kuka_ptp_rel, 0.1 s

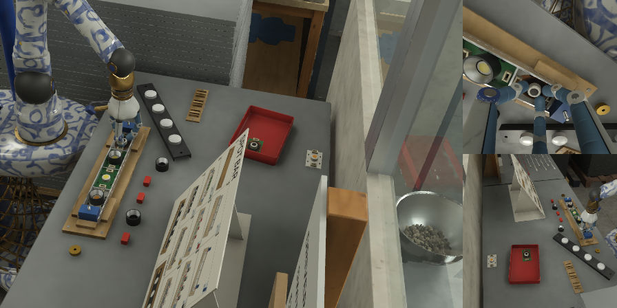R joints 81 -8 60 131 8 53 -113, 342 -90 38, 1 -1 -100, 6 100 -1, 21, tips 0 -29 147, 11 7 146, -11 6 146. Torso joints 408. Base. Camera 652 -1353 1110, 0 76 -65, 99 8 10

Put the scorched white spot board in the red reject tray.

PTP_REL {A1 -0.19, A2 -0.49, A3 -0.44, A4 -0.09, A5 0.46, A6 0.40, A7 -0.51}
GRIP(23.2)
SET_middle({middle_x -1.2, middle_y 0.7, middle_z 0.2})
